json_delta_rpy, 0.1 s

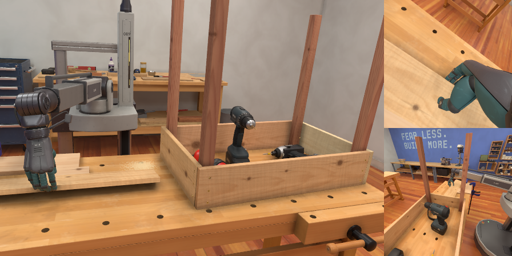R 797 -128 62, -43 12 -90, 90 1 -43, 48, tips 15 17 122, 21 79 123, 3 81 124, -13 79 120, -28 80 107. Camera 1711 -1 508, -91 30 -30, 30 95 7

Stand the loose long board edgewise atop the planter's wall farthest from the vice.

{"arm": {"position": {"x": -4.8, "y": 0.3, "z": 9.9}, "rotation": {"roll": 0.0, "pitch": -2.2, "yaw": -0.2}, "grip": 0.34, "middle": {"middle_x": 0.4, "middle_y": -1.1, "middle_z": -0.6}}}
